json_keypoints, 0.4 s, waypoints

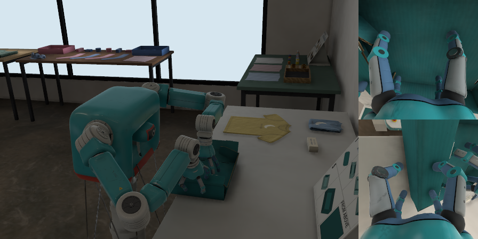R 378 -127 62, 1 42 -91, 72 62 30, 78, tips 0 -46 123, 45 0 123, 0 45 123, -47 0 123. L 378 9 32, -1 -14 -99, -71 70 -9, 126, tips 0 73 123, 73 0 123, 0 -73 123, -73 0 123. Base. Camera 689 -1294 781, -28 89 -35, 96 28 -4
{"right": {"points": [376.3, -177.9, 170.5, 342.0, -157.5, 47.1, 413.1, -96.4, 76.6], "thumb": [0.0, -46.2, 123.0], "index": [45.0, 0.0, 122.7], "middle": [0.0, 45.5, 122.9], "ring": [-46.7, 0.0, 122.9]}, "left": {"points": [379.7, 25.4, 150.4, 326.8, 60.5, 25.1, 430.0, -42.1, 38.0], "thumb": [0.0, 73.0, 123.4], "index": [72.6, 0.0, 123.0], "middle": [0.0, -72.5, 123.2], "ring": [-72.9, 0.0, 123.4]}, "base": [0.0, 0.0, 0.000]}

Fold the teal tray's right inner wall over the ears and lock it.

{"right": {"points": [377.0, -178.5, 164.2, 348.0, -156.2, 42.5, 408.5, -104.0, 66.2], "thumb": [0.0, -46.4, 123.1], "index": [32.5, 0.0, 121.7], "middle": [0.0, 40.0, 123.9], "ring": [-47.4, 0.0, 122.8]}, "left": {"points": [380.8, 18.4, 149.5, 327.8, 53.5, 24.3, 431.0, -49.1, 37.0], "thumb": [0.0, 72.6, 123.3], "index": [71.7, 0.0, 123.3], "middle": [0.0, -72.3, 123.0], "ring": [-72.5, 0.0, 123.2]}, "base": [0.1, 0.0, 0.000]}
